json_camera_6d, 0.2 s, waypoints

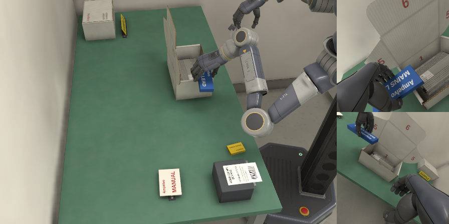R 350 -385 1480, 2 69 72, -99 11 -8, 50, tips 15 14 124, 21 79 126, 4 79 125, -12 80 121, -27 82 109. L 146 -152 1323, -6 57 82, 100 1 6, 50, tips 15 -15 124, 21 -81 125, 4 -80 125, -13 -79 122, -28 -90 109. Base. Camera 1019, -1 -69 -72
{"right": {"position": [0.350, -0.385, 1.480], "rotation": [0.132, 0.712, -0.690, -0.991, 0.109, -0.076], "gripper": 0.050, "thumb": [0.015, 0.014, 0.124], "index": [0.021, 0.079, 0.126], "middle": [0.004, 0.079, 0.125], "ring": [-0.012, 0.080, 0.121], "little": [-0.027, 0.082, 0.109]}, "left": {"position": [0.146, -0.152, 1.323], "rotation": [-0.024, -0.822, 0.568, 0.998, 0.013, 0.062], "gripper": 0.050, "thumb": [0.015, -0.015, 0.124], "index": [0.021, -0.081, 0.125], "middle": [0.004, -0.080, 0.125], "ring": [-0.013, -0.079, 0.122], "little": [-0.028, -0.090, 0.109]}, "base": [0.000, 0.000, 0.000]}

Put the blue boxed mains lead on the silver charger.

{"right": {"position": [0.350, -0.385, 1.480], "rotation": [0.132, 0.712, -0.689, -0.991, 0.108, -0.078], "gripper": 0.050, "thumb": [0.015, 0.014, 0.124], "index": [0.021, 0.079, 0.126], "middle": [0.004, 0.079, 0.125], "ring": [-0.012, 0.080, 0.121], "little": [-0.028, 0.082, 0.110]}, "left": {"position": [0.136, -0.187, 1.361], "rotation": [-0.059, -0.794, 0.605, 0.997, -0.022, 0.069], "gripper": 0.035, "thumb": [0.014, -0.026, 0.123], "index": [0.021, -0.077, 0.125], "middle": [0.004, -0.075, 0.125], "ring": [-0.012, -0.077, 0.121], "little": [-0.028, -0.089, 0.109]}, "base": [0.000, 0.000, 0.000]}
